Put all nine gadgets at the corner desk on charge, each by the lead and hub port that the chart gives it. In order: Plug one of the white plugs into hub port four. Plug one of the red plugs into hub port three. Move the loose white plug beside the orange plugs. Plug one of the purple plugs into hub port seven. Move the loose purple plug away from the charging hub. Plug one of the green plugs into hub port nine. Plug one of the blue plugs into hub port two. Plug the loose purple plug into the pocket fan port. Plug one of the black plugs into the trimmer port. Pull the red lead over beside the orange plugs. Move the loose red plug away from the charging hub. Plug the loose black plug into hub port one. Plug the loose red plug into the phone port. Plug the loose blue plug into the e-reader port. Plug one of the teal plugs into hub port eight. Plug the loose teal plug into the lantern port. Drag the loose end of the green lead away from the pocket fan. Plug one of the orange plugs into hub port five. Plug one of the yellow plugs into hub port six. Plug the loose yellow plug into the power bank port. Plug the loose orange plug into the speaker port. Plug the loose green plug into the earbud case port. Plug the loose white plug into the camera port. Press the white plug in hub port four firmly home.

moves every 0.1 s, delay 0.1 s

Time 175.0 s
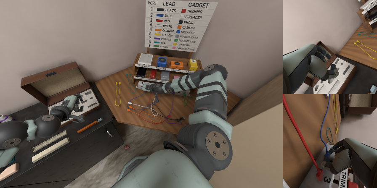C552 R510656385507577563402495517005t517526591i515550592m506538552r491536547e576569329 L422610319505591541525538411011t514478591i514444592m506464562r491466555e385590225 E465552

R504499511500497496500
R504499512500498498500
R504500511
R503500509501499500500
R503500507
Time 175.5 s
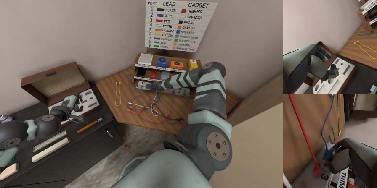C552 R511656388509577563401502511005t520526591i515549592m506538552r491536547e574567330 L422610319505591541525538411011t514478591i514444592m506464562r491466555e385590225 E465552

Rt499525483
hold
hold
R503500507501500499500e499503501
R503500507500499497500
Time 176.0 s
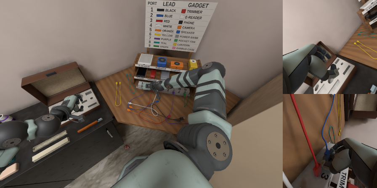C552 R511656389508577563401502510005t520526591i515549592m506538552r491536547e574568330 L422610319505591541525538411011t514478591i514444592m506464562r491466555e385590226 E465552

R503500507t498525483
R503500508501500498500
R503500508501500499500
hold
hold
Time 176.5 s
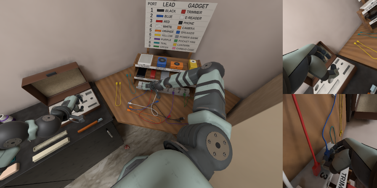C552 R511657389510577563401506508005t520526591i515549591m506538552r491536547e574568331 L422611319505591541525538411011t514478591i514444592m506464562r491466555e385591226 E465552

R503500506
R502500503t497520488i504481487
R502500503501500497500t498507497i501493497
R502498502500500495500t500499500i500499500
R501494501499500493500i500501500
R500487498498501494500t500498500
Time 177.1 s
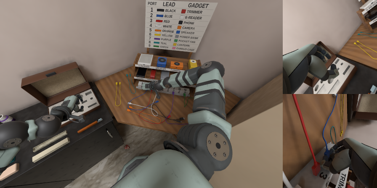C552 R511656388512577563401509508005t520526591i515550592m506538552r491536547e573567330 L422611319505591541525538411011t514478591i514444592m506464562r491466555e385591225 E465552

R497477490497501500500i500501500
R493468482496500506500t498497500i499504500m500499503r500499502
R484469476492499511500t496495500i499507500m500499505r500498505
R472475471487497513500t495497500r500498506
R462480464482496516500m500500505r500499505e501499499
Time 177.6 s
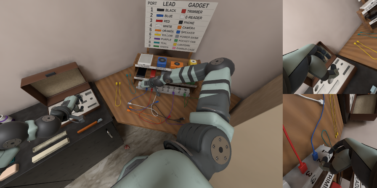C552 R507645382509582557400505508010t518522591i515553592m506538555r491535549e577561327 L422610318505591541525538411011t514478591i514444592m506464562r491466555e385590224 E465551

R457482458479495518500i500502500m500500505r500500504e501502500
R459484454477494518500
R462485452477494517500m500499503
R465488450476494517500
R467491450475493516500
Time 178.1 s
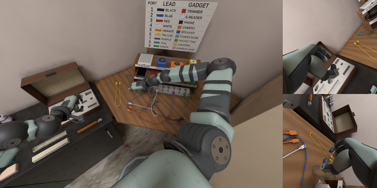C552 R486636359478595523403477502014t515521591i514558592m506537561r491534555e578561326 L422610318505591541525538411011t514478591i514444592m506464562r491466555e385590224 E465551

R471492451474493515500
R474492451474492514500
R478492450474492513500
R482493451474491512500
R486492453474490511500
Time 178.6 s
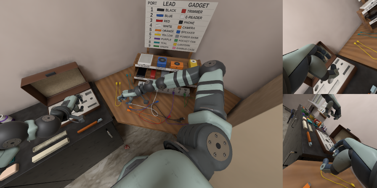C552 R470632332454585474411454506014t515521591i514558592m506536562r491534555e573567330 L422611318505591541525538411011t514478591i514444592m506464562r491466555e385590224 E465552

R488490454474490510500
R492488456474489509500
R496488460476489508500
R499492475485493506500
R500496490
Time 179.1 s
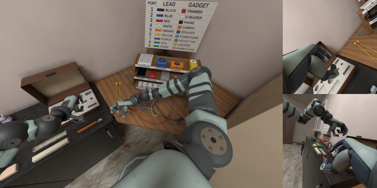C552 R465625308451554432418444514014t515521591i514558592m506536562r491534555e566576333 L422611318505591541525538411011t514478591i514444592m506464562r491466555e385590224 E465552

R500498498499500501500
hold
R500501496498499499500
R499503481490495495500
R498506465481491491500e487515503
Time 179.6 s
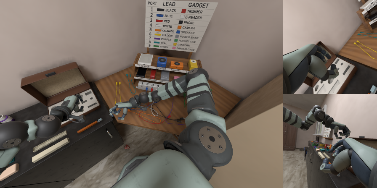C552 R465624305452549427419444516014t515521591i514558592m506536562r491534555e564578333 L422610318505591541525538411011t514478591i514444592m506464562r491466555e385590224 E465552

R498507454473488487500e480519504
R498506451469486485500e474523503
R498503451467484484500e472527501
R499500454467484484500
R501496457467485483500
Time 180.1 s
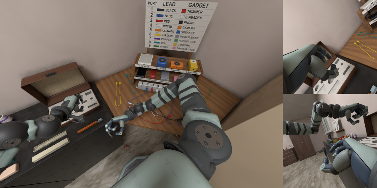C552 R465626282480515403405472516014t515521591i514558592m506536562r491534555e554588335 L422611318505591541525538411011t514478591i514444592m506464562r491466555e385590225 E465551

R502493461467485483500
R503490466467485484500
R503488470467484484500
R503487475467484484500
R503486480467484484500
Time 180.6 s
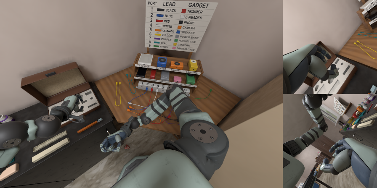C552 R466620263504458409400506493014t515521591i514558592m506536562r491534555e545604331 L422610318505591541525538411011t514478591i514444592m506464562r491466555e385590225 E465552

R504486486467484484500
R505487491466484485500
R506490497466484486500
R508492501466484486500
R510496505465483487500e520531469
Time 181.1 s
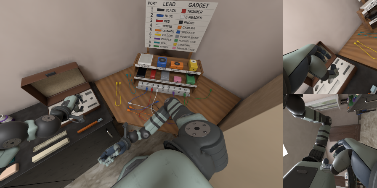C552 R468612258507412453412517456014t515521591i514558592m506536562r491534555e545621321 L422610319505591541525538411011t514478591i514444592m506464562r491466555e386590225 E465552

R511500509466484488500e524529466
R512503510471486490500
R511504508478490493500
R506503504487494497500
R502501501495498499500
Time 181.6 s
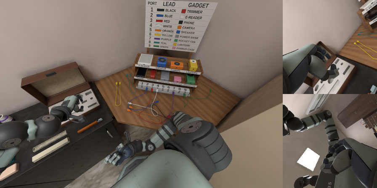C552 R473612265494400505429501430014t515521591i514558592m506536562r491534555e555633306 L422610319505591541525538411011t514478591i514444592m506464562r491466555e385590225 E465552

hold
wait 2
L501499499
hold
R502499499
hold
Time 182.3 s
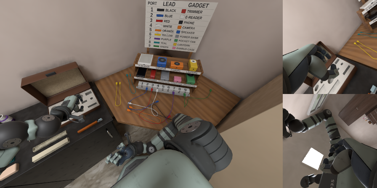C552 R474613265492401510430498428014t515521591i514558592m506536562r491534555e556634305 L422610319505591541525538411011t514478591i514444592m506464562r491466555e385590225 E465552

hold
hold
Re504502497
R500500499e511504490
Re515505485
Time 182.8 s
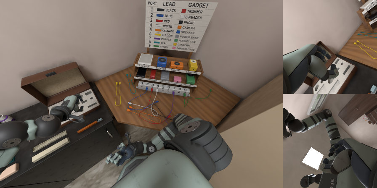C552 R474612265492401510430498428014t515521591i514558592m506536562r491534555e557634304 L422610319505591541525538411011t514478591i514444592m506464562r491466555e385590225 E465552

Re516505482
Re515506481
Re513506481
Re510506481
Re509506480
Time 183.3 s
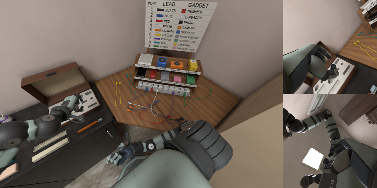C552 R474613265492401510430498428014t515521591i514558592m506536562r491534555e564637295 L422610319505591541525538411011t514478591i514444592m506464562r491466555e385590225 E465552

Re507507479
Re505507478
Re503506477
Re501506477
Re499505481
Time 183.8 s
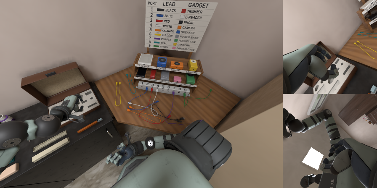C552 R474613265492401510430498428014t515521591i514558592m506536562r491534555e568640284 L422610319505591541525538411011t514478591i514444592m506464562r491466555e385590225 E465552

hold
R501499500
hold
hold
hold
B500500497
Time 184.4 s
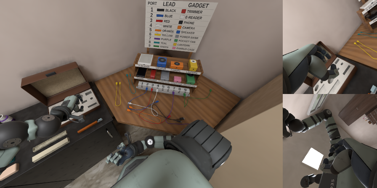C552 R474613265492401509430499428014t515521591i514558592m506536562r491534555e568642279 L422611319505591541525538411011t514478591i514444592m506464562r491466555e385590225 E465552

B501499491
B501498483
B501497476
B502497468
B503496461
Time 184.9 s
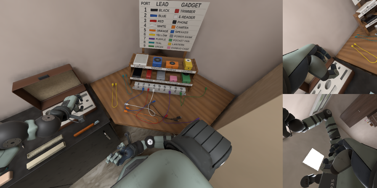C552 R474613265492401509430499428014t515521591i514558592m506536562r491534555e567642280 L422611319505591541525538411011t514478591i514444592m506464562r491466555e385590223 E465552

B503496454
B503495448
B503494442
B504493436
B504493431
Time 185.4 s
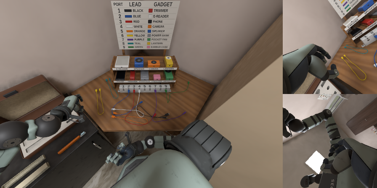C552 R474613265492401509430499428014t515521591i514558592m506536562r491534555e566642280 L422611319505591541525538411011t514478591i514444592m506464562r491466555e385590222 E465552

B504492427
B504492423
B505492420
B505492417
B505491416
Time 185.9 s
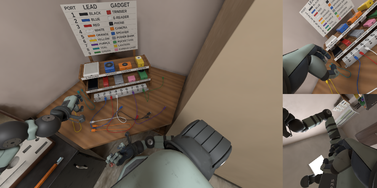C552 R474613265492401509430499428014t515521591i514558592m506536562r491534555e566642281 L422610319505591541525538411011t514478591i514444592m506464562r491466555e385590221 E465552

B505491414
B505491414
B505491414
B505491415
B505491417
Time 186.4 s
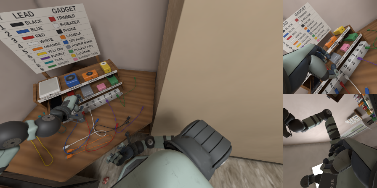C552 R474613265492401509430499428014t515521591i514558592m506536562r491534555e566642280 L422611319505591541525538411011t514478591i514444592m506464562r491466555e385590220 E465551

B504492419
B504492423
B504492427
B505493431
B504494435
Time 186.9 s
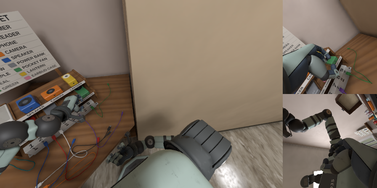C552 R474613265492401509430499428014t515521591i514558592m506536562r491534555e566642280 L422610319505591541525538411011t514478591i514444592m506464562r491466555e385590221 E465552

B503494441
B503494447
B503495453
B503496460
B502497467
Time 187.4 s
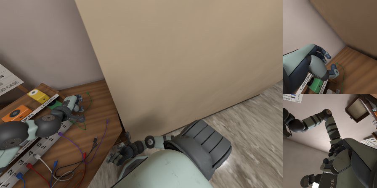C552 R474613265492401509430499428014t515521591i514558592m506536562r491534555e567642280 L422610319505591541525538411011t514478591i514444592m506464562r491466555e385590223 E465551

B502498474
B501498482
B500499490
hold
hold
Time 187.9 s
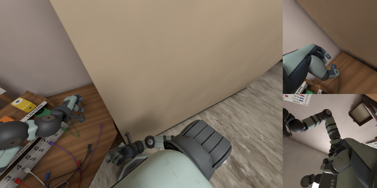C552 R474613265492401509430499428014t515521591i514558592m506536562r491534555e568642279 L422611319505591541525538411011t514478591i514444592m506464562r491466555e385590225 E465551

hold
hold
hold
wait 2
E504500
E521500
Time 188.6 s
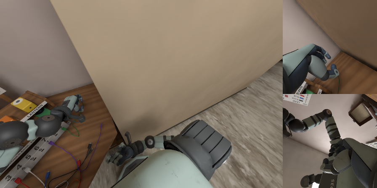C552 R474613265492401509430499428014t515521591i514558592m506536562r491534555e568642279 L422611319505591541525538411011t514478591i514444592m506464562r491466555e385590225 E465552

E549499
E583498
E614497
E638496
E652495
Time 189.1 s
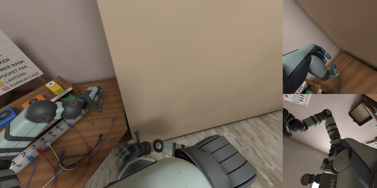C552 R485613271495401511413499451014t515521591i514558592m506536562r491534555e579642258 L450611337517591538499538408011t514478591i514444592m506464562r491466555e389591257 E482551

E655495
E648496
E629496
E602497
E567498
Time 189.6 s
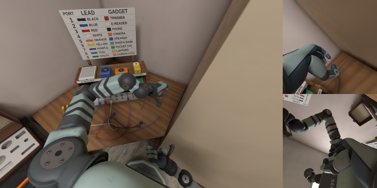C550 R519613269505401511404499527014t515521591i514558592m506536562r491534555e576642194 L541611341538591515434538436011t514478591i514444592m506464562r491466555e441591328 E527550

hold
hold
hold
hold
hold
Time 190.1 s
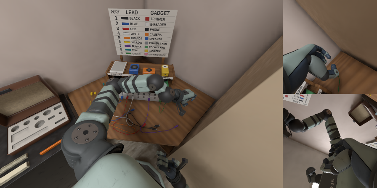C550 R528613264507401510412499548014t515521591i514558592m506536562r491534555e566642177 L566611328541591506421538453011t514478591i514444592m506464562r491466555e465591339 E540549

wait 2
L500500498500501501500
L502505495501504503500
L504514489502510507500e506497500
L506523482503517511500e508494501
L507529477504524513500e511492500
L506534474505530515500e513490501
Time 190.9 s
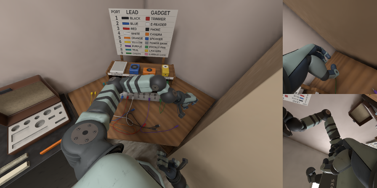C550 R528613264507401510413499548014t515521591i514558592m506536562r491534555e566642177 L567617324532595503412531465011t514478591i514444592m506464562r491466555e468590339 E540549

L503538473506535515500e517486500
L499539476507538514500e517485500
L495538482507540511500e518484499
L492535488506540508500e517484498
L489530496505539505500e516483498
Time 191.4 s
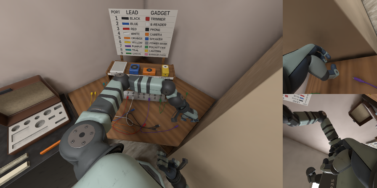C550 R528613264507401510413499548014t515521591i514558592m506536562r491534555e566642177 L567637312508600501404507529011t514478591i514444592m506464562r491466555e476583339 E540549

L488524502504537502500e516482498
L487519508504533500500e513485497
L488513511503528498500e511485498
L489509511502522497500e508486497
L492505509502516497500
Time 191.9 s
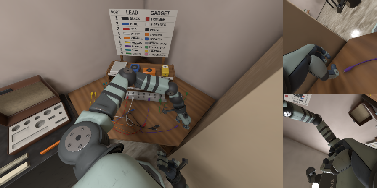C550 R528614264507401510413499548014t515521591i514558592m506536562r491534555e566642177 L562650314507600505440500580011t514478591i514444592m506464562r491466555e483575338 E540549

L495502506501510498500
L497500503501505500500
hold
L499499499500500500500
hold
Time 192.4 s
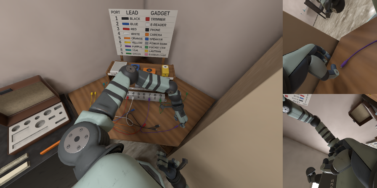C550 R528614264507401510413499548014t515521591i514558592m506536562r491534555e566642177 L560651317511599506454500589011t514478591i514444592m506464562r491466555e485572337 E540549

L500500499
L500508499
L500518499
L500525499
L500526499500499499500
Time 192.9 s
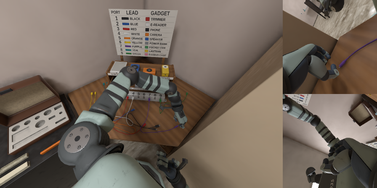C550 R528614264507401510413499548014t515521591i514558592m506536562r491534555e566642177 L560655317511599505454500589011t514478591i514444592m506464562r491466555e485574337 E540549

L500523500
L500520500
L499515499
L499510499500500500500t500499500i500501500
L499505499t500496500i500505500
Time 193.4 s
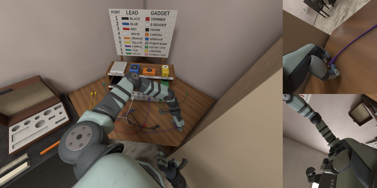C550 R528614264507401510413499548014t515521591i514558592m506536562r491534555e566642177 L560666317511599506453500589011t514478591i514444592m506464562r491466555e488580336 E540549

Lt500495500
Li501505500
Li501505500
Lt500498500
Li500504501
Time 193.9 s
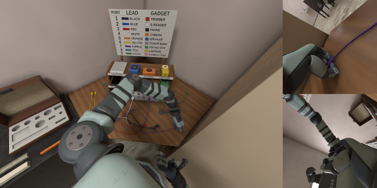C550 R528614264507401510412499548014t515521591i514558592m506536562r491534555e566642177 L560668317511599505454501589004t514473591i515450591m506464562r491466555e488581336 E540549

L499501500t500498500i500504501
Lt500501500i500501500
Lt500498498i500502498m500500499r500500499
Lm500500497r500500497
Lt501496498i501504499
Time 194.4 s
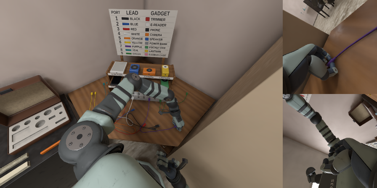C550 R528614264507401510413499548014t515521591i514558592m506536562r491534555e566642177 L560668317511599505454501589002t514472590i516453591m506464562r491466555e488581336 E540549

Lm500500497
Lm500500497r500500498
Lr500500498
Lt500496499m500500497r500500498
L498497500t501491497i501507497r500499498
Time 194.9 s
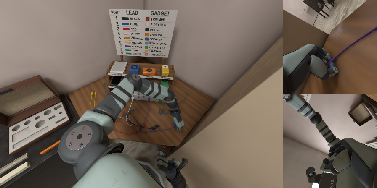C550 R528614264507401510413499548014t515521591i514558592m506536562r491534555e566642177 L560668317511599505454501589001t515472590i516454591m506463557r491466551e488581336 E540549

L498491500t501486493i502512493m500499498
L499480500t502485492i503514491m500499498r500499498
L499471499t502485492i503515490
L492467496500498500500m500500498r500499498e484484504
L482466493500495501500m500500499e473485509
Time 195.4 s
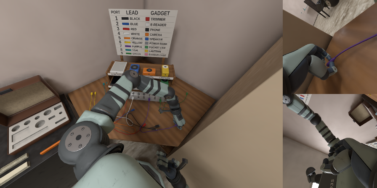C550 R528614264507401510413499548014t515521591i514558592m506536562r491534555e566642177 L560661317511599505453500588000t514470589i516454591m506462554r491465549e486576336 E540549

L473463491499492501500
L468457489499491501500
L466454489499490502500
L466454490499490502500
L466454493499490502500
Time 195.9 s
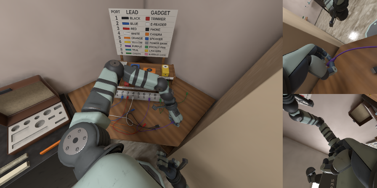C550 R528613264507401510413499548014t515521591i514558592m506536562r491534555e566642177 L547639313509599506441500581000t514470590i516454592m506462553r491464547e467566340 E540549

L466453496499490502500e457485494
L467453499499489502500
L466453501498489502500
L468452503498490501500
L470452505499490501500
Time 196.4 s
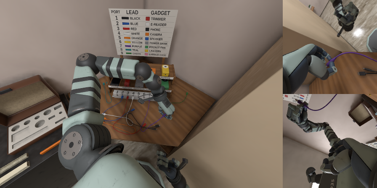C550 R528613264507401510412499548014t515521591i514558592m506536562r491534555e566642177 L529615312505600505427500568000t514470590i516454592m506462553r491464547e443557336 E540549

L480455516499489502500
L493458530499488502500
L507466541498488502500
L516477547498488502500e520488504
L523497545499488501500
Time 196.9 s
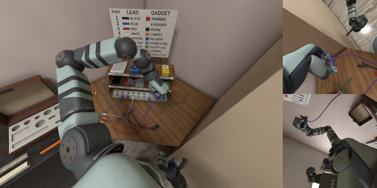C550 R528613264507401510413499548014t515521591i514558592m506536562r491534555e566642177 L521592324503600503414501551000t514470590i516454592m506462553r491464547e435551331 E540549

L527517540499489501500
L528531535499489501500
L528537533499489500500t502486493i504515489
L527541530499489500500
L525544527499489500500
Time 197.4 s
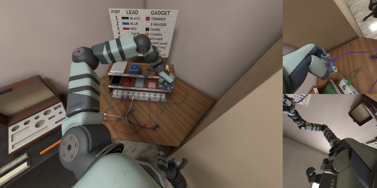C550 R528613264507401510413499548014t515521591i514558592m506536562r491534555e566642177 L534601345500600499405500533000t514470590i516454592m506462553r491464547e448552335 E540549

L523546525499489500500
L521547524499490500500e524525508
L517542520499491500500
L514535515500492499500
L508520508500495499500
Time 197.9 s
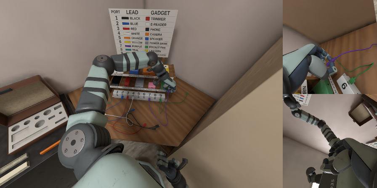C550 R528613264507401510413499548014t515521591i514558592m506536562r491534555e566642177 L545625359499600496401500515000t514470590i516454592m506462553r491464547e461562339 E540549

L503507502
L500500499
hold
hold
hold
